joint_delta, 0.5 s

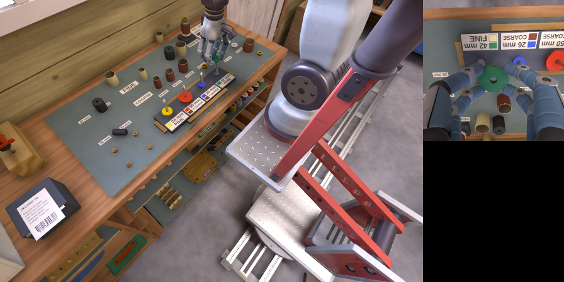R joints 4 11 136 1 34 -94, 640 -22 955, 0 1 -100, 1 100 1, 26, tips 19 -21 146, 18 21 146, -18 21 146, -18 -21 146. Torso joints 408. Base. Camera 228 465 1444, 32 -38 -87, -75 -66 1

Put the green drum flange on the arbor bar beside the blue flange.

R543516495492489464485t500513496i500481493m500481493r500519493 B500500500
